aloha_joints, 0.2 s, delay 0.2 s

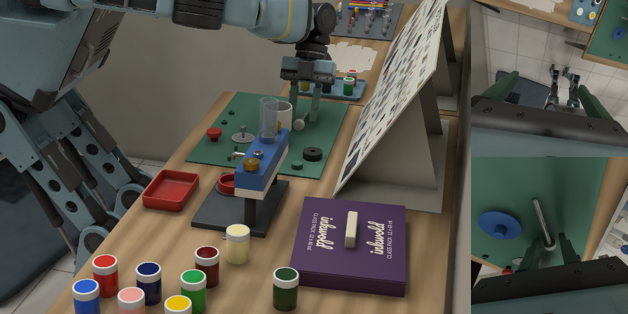R joints 116 6 -107 64 -98 96 -31, 583 -116 30, -1 -43 -90, 100 -1 0, 34. L joints 154 54 -84 119 127 -108 73, 353 238 357, 0 0 -100, 0 -100 0, 110. Torso joints 390. Camera 849 -1649 703, -23 86 -45, 96 26 1
[2.679, 0.941, -1.462, 2.080, 2.211, -1.893, 1.269, 1.00, 2.026, 0.110, -1.861, 1.122, -1.702, 1.678, -0.533, 0.31, 0.390]

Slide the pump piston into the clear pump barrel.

[2.679, 0.940, -1.461, 2.080, 2.212, -1.893, 1.269, 1.00, 2.000, -0.077, -1.950, 0.923, -1.744, 1.797, -0.551, 0.20, 0.390]
